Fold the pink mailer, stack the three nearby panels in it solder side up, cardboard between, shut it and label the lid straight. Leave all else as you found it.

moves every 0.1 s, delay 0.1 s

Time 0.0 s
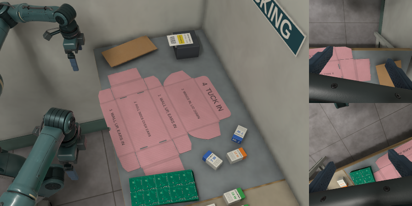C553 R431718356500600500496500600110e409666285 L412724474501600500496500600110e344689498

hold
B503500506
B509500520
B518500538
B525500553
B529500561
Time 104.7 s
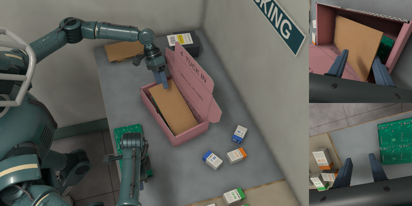C553 R478751351504599487476514596035e471689285 L500747456530580448461560570049e408701491

L499513502518500511500
L499513502520500511500
L499512502521501511500
L500513500520501511500
L501514499518500510500
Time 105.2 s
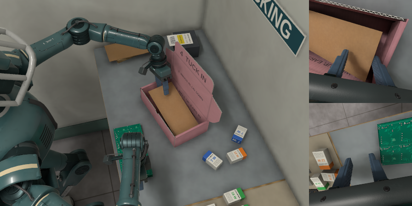C553 R478751351504599487476514596035e471689285 L500754457512597480452523585050e418694481

L501518499513500507500
L500523500508500504500e510505485
L499515500504500502500
L500504500
L500500500
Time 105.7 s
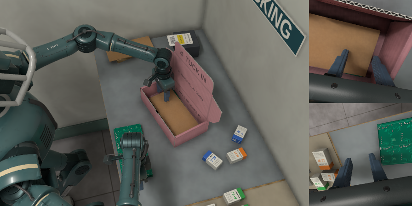C553 R478751351504599487476514596035e471689285 L500762456502600498451503587049e426695470

hold
L500497500
L500482500
L500465500
L500456500
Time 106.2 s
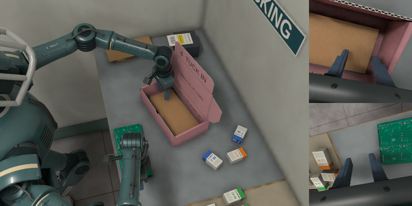C553 R478751351504599487476514596035e471689285 L500757457502600497451503587049e426693471

L497458498
R500503501500501501500 L480472490502500502500e489477511
R500505502 L461488482505500503500e482477520
R500506502 L451497478506501503500e479481522
R500506501499500500500 L450500476506502503500e483485516
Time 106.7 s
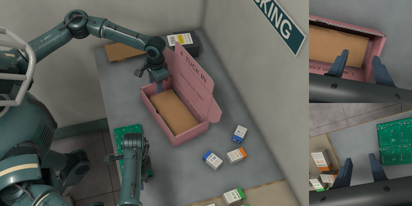C553 R478752352503599487476514596035e471689285 L489742451500600502451498587049e421682475

R500506500 L452505473505505504500e488489510
R500505500 L456511471504509503500e494494505
R500505500 L460518468504513502500e500500500
R500506501 L464523468503516502500e504502496
R500506500 L473528474502514502500
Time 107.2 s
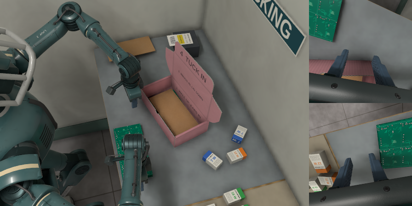C553 R478755352503599486476514596035e472690286 L466748436497599512465488593049e415677480

R500505500 L483529483501509501500
R500503500 L492519491500504501500
hold
L500500499
L500500500500500500500
R500501501 L500502500500500500485
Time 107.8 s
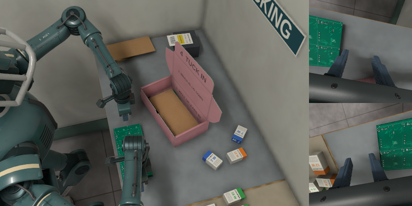C553 R478757352503599486476514596035e472691286 L460757429497599514477486596049e418680478

R500508502501501500500 L502509497
R499516503 L503516495500501500500
R499518502 L502518496
R500516503 L501517497
R499509505 L502510495
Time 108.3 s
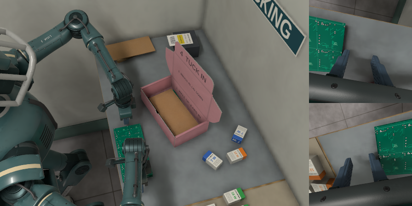C553 R477762353503599487477514596035e473693287 L461762428497599514478486596041e420684477

R498503507 L502504492
R498500509 L502500491
R498500509 L502500491
hold
hold
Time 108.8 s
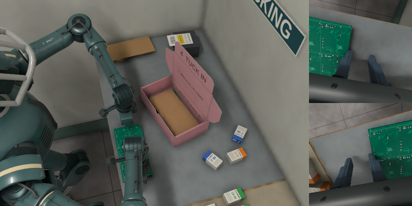C553 R477765356503599486477514596033e475695291 L462765425497599515477485596033e422686474

hold
R499495505 L501494494
R499488506 L501487494
R499475506 L501475494e497484499
R500466506e498483499 L501467495
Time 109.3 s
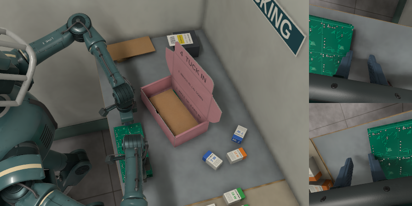C553 R476762356503599485478515596033e475694292 L462762425496599515477484596032e422684474

R502461508e498479500 L503461497
R507462513502498500500e501483506 L505462501498500500500
R518471524502496500500e507489519 L513471511498498500500
R529482534502495501500e511491528 L520483520498496499500
R535492540502494501500 L524494526498495499500
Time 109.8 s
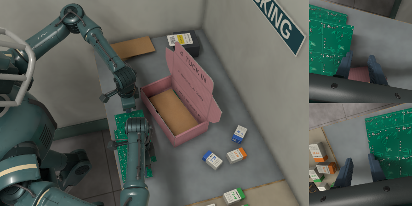C553 R482745362504599485475516595032e475686294 L465745429496599516474484595032e419675475

R537497543503493500500 L525498528498494500500
R538499543503493500500 L526500528498494500500
R538499544503493500500 L527500528498494499500
R537499545503493500500e506502546 L527500528498494499500
R536500545503493500500e503501549 L526500527498494499500
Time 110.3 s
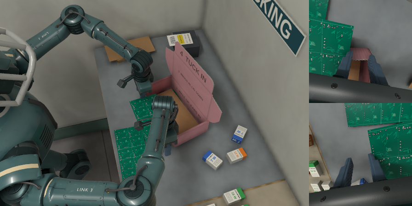C553 R502744381505599485464515592033e481686315 L478745447494599515463484592032e418678478

R537499545503493500500e500503552 L527500527498494499500
R535499544503493500500e496505553 L527501526498495499500
R531499541503493500500 L524500523499495499500
R526499537502494499500 L521500518499496499500
R521498532502495499500 L518499514498496498500
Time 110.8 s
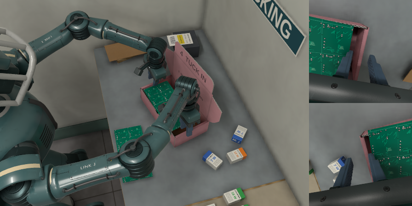C553 R522745401506599486454515588033e480688342 L490745464492599514454484587032e421683475

R511499522503497500500 L512500506
hold
L503498493499501499500
hold
hold
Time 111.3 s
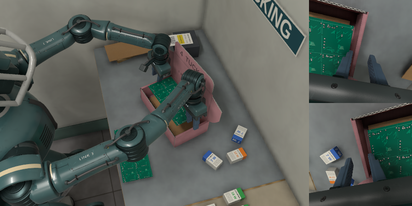C553 R527745406507599486452515586033e475690356 L493746468492599514451484586032e423685473

R497510505 L504509492
R497521504 L504520491
R497528505 L504527492e503511497
R496528506 L503528493e503511497
R496525507 L502524493
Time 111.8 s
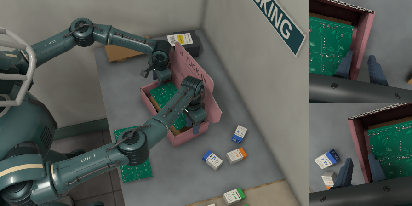C553 R527754405507599486452515587033e476694355 L494754468492599514451484586032e424688472

R496521507 L502521493
R496515507 L502515493
R496511506 L502510493
R497505504 L501504496
R499501502 L500501498
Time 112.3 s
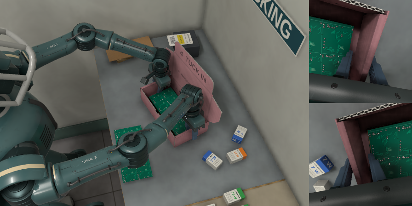C553 R527763405507599486452515586033e476699355 L494763468492599514451484586032e425694472

R500500500 L499501501
R501500498 L498501502
L498501502
R501499499
hold
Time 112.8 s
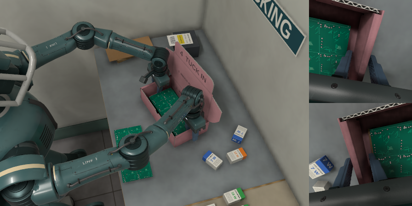C553 R527763405507599488452514586035e477700354 L493763468493599512451486586034e424694473

hold
R500481500 L500481500
R500461500e501477499 L500462500
R499451499e500472498 L501452500
R497456499e499476497 L498456502e495476501
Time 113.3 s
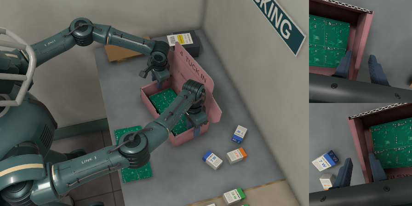C553 R528752404507599488452513587035e477695353 L493753468494599512451486586034e423690474

R485472495500500501500e505483481 L488468508499496496500
R472486490501500501500e509487462 L477481514498492492500
R464494486502500501500e510491456 L470488517498489490500
R458496481502501502500e507492454 L464490522497485487500
R453498473502503502500e504493449 L458493527495482484500
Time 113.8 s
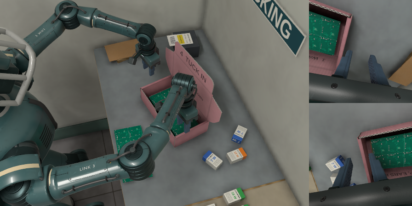C553 R515741400506599491451511587035e480686340 L483740474504599510440494580034e411679485

R455504464501505501500 L456500532493479481500
R461511456499507501500 L459506533491477479500
R466515452498509501500 L461510534490475479500
R468517450498509500500 L461511535490475479500
R468517449498509500500 L461511535491475479500
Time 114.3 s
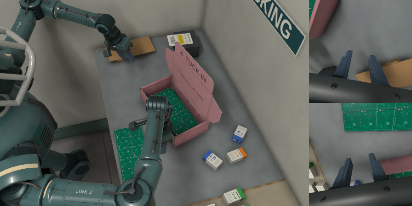C553 R494744378504599490462511592035e481685313 L460742491538592506417531547034e371684505

R468517450498509500500 L461510535491476479500
R469517450498509500500e482505453 L460510537490475478500
R470517452498509500500 L460510538490475478500
R480511469499506501500 L460509538491475478500e436523473
R492505488 L461511537491476480500e446521471
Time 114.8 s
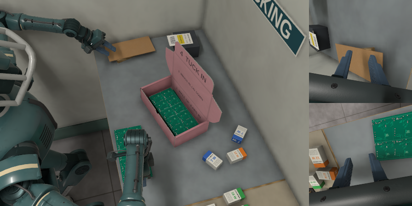C553 R479752353504599487477513596035e473689288 L439747510568572516427568502034e330699502

L474520530493482485500e468515480
L488530520496489491500e490506493
L498523509499495496500e502501501
L500510503e503499502
L500501500500500500500
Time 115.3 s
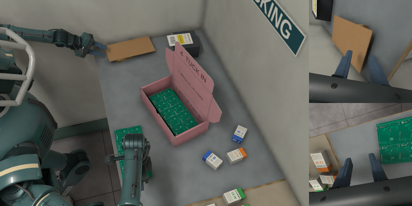C553 R478753352503599487477513596035e471690285 L430757521576559527445581480034e316705494

hold
L501501501
L507506506500501500500
L514512510e519490513
L518515510500501500500e526488516
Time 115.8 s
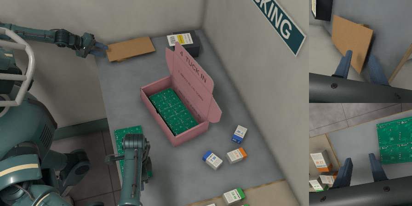C553 R478753352503599487477513596035e471690285 L432759523576559527445581481034e318704495

L518513507
L514503504
L510491503500500498500
L508482503501500496500
L506475503502500494500
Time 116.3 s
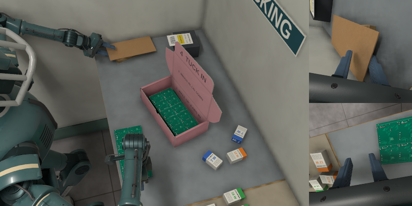C553 R478753352503599487477513596035e471690285 L439760526578557526446582481034e327701500

L506472502503500492500
L506473502503500492500
L504482501502500494500
hold
L500499500
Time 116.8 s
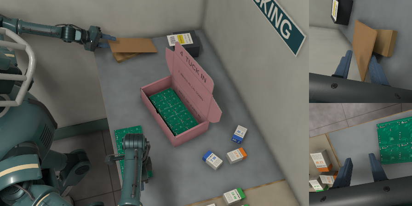C553 R478753352503599487477513596035e471690285 L442748527584547528456588485034e325701499

hold
L500500500500500500465
hold
hold
hold
hold
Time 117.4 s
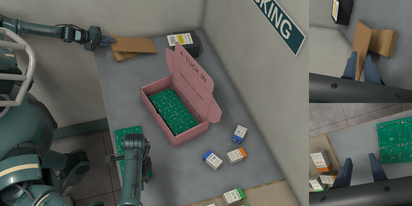C553 R478753352503599487477513596035e471690285 L442748527584547528456588485011e324702499

hold
hold
hold
hold
hold
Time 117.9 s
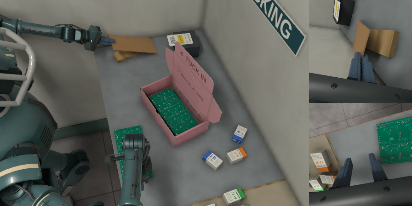C553 R478753352503599487477513596035e471690285 L442748527584546528457589485003e324702499

L500501500
L503491501
L506479502500500501500
L505467501
L503458498500501499500
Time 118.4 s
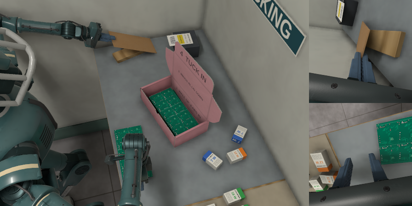C553 R478753352503599487477513596035e471690285 L443742528584546528456589485002e324701499

L502458483500508499500
L504464466500516499500
L506475449500524499500
L506484439500530499500e501502500
L506490433500533499500e507502503
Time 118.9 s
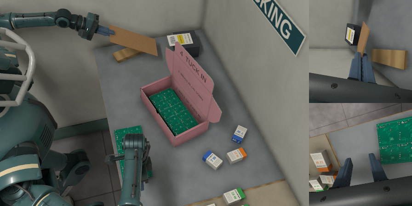C553 R478753352503599487477513596035e471690285 L445724511589546505454589497001e322700498

L506493432499534498500e512500506
L507496432499534497500e520495510
L510499435498534497500
L523502446498532497500
R500500500 L538503462498528497500
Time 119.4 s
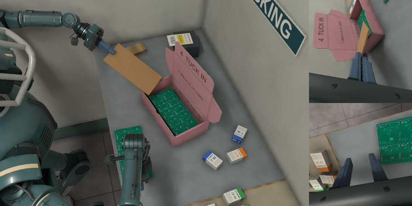C553 R478753352503599487477513596035e471690285 L450722477577542452464591522001e330699502

L550504476498523498500
L555503485499518498500e579497505
Re500501500 L557503489499516498500e576512497
Re500501499 L558504489499514499500e576524489
L557505487499512499500e571527480
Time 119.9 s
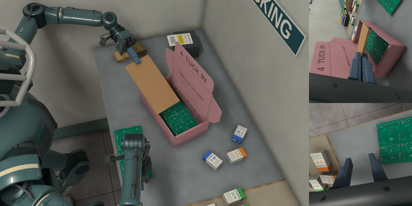C553 R478753352503599487477514596035e471690285 L478724466554538425478592531001e369696507

L554505486500509499500e568527473
L535504490500505500500e543519478
L514502497e516508490
Le501501499
L500500501
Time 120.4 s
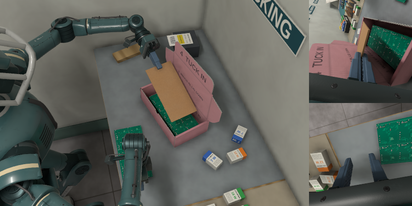C553 R478753352503599487477513596035e471690285 L496725462545537419482593532001e397706497

R500500500 L500502500
L502513497
L505527493e503520494
L506533491e505527491
L505530492
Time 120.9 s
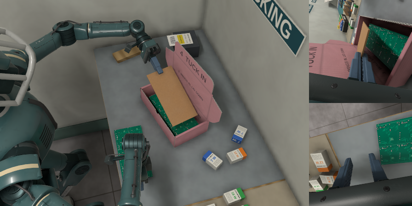C553 R478753352503599487477513596035e471690285 L498733460545537419481593532001e398710496

L503523494
L502519496
L501511498
hold
hold
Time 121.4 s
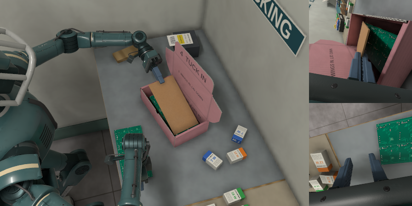C553 R478753352503599487477513596035e471690285 L499743457545537419482593532001e399718493

L500500500502500501500
hold
hold
hold
hold
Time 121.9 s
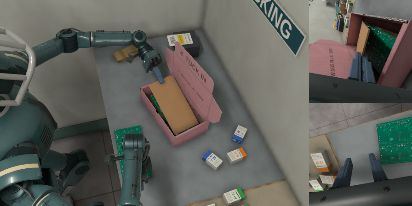C553 R478753352503599487477513596035e471690285 L499742457546537419482593533002e399718493

hold
L500502500
hold
hold
L500501499
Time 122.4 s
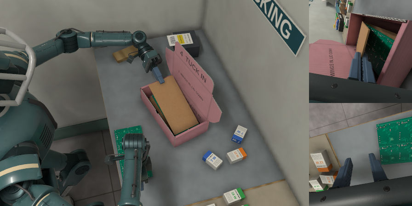C553 R478753352503599487477513596035e471690285 L499743457546537419482593533002e399718493

hold
hold
hold
L501496497501500501540
L502492495503500502540
L502492495508500504540
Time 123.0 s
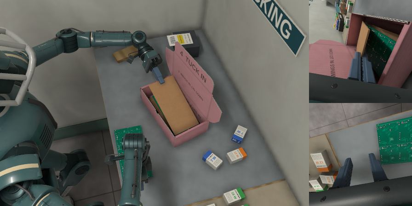C553 R478753352503599487477513596035e471690285 L499742456545538419481593533006e399718494

L502495496512500507539
L502500497516500509500
L502505497518500510500
L501510499519500510500
L500513501519500510500e513477493
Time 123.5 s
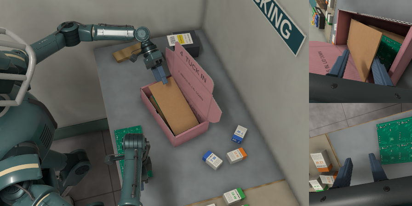C553 R478753352503599487477513596035e471690285 L500742455538563433468577555049e403708493

L499515502519500510500
L499515502518500510500
L499516502518501510500
L499516502519501510500
L499516502520500511500
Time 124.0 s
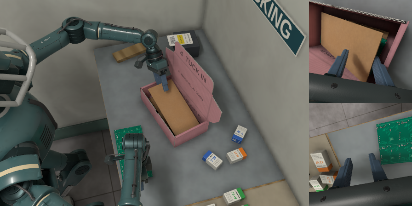C553 R478753352503599487477514596035e471690285 L500750456523588459457547577049e411699488

L499515501520500511500
L500514500520500511500
L501514499518500510500
L501516499513500507500e518498476
L501518498507500504500
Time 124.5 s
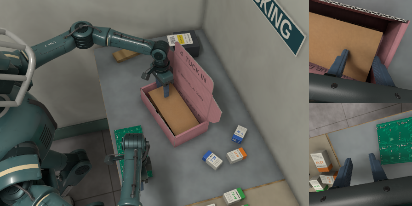C553 R478753352503599487477513596035e471690285 L500756456504600492451509587049e423694475

L500510500503500502500
hold
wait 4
L500499500
hold
hold
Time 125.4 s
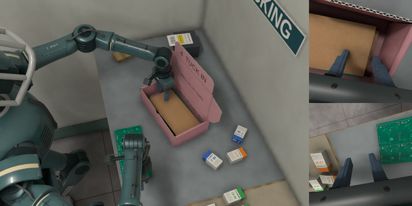C553 R478753352503599487477513596035e471690285 L500760456501600497450504587049e426695471

hold
L500484500
L501468500
L501460500
L497463498501500500500
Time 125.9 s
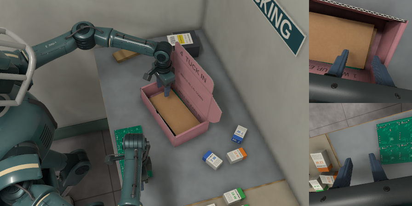C553 R478753352503599487477513596035e471690285 L500751456502600497450504587049e425691471

R500503501 L479475490503500502500e488478512
R499506501500500499500 L460489481505500503500e483479520
R499507501 L450498476506501504500e480482521
R499506501 L450501475506502503500
R500506500 L453507472505505503500
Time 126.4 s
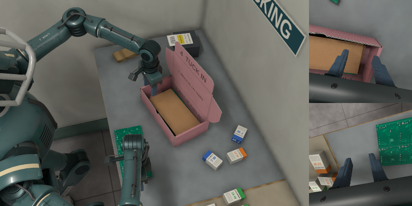C553 R478755352503599487477514596035e472691286 L484743448498600504451495587049e419681478

R500506500 L457514470504510503500
R500506500 L462522468504514503500e502501498
R500505501 L466527469503516502500e506503494
R500505501 L475531475502514501500
R500505500 L484531483501509501500
